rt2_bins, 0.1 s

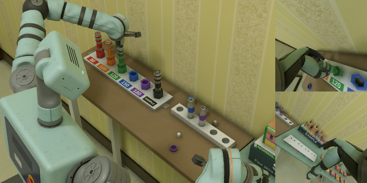R 317 -471 329, 0 0 -100, 100 0 0, 81, tips 13 -10 103, 18 89 104, 3 90 105. L 521 410 125, 1 -1 -100, -42 -91 1, 32, tips 13 -17 105, 20 -61 106, 5 -61 105. Base. Camera -212 -875 1237, 39 63 -67, 82 -57 -5

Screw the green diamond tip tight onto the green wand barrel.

0 128 128 128 128 128 128 0 128 128 128 128 128 128 128 128 128 128 128 128 128 128 142 153 128 128 128 128 128 128 128 128 128 128 128 128
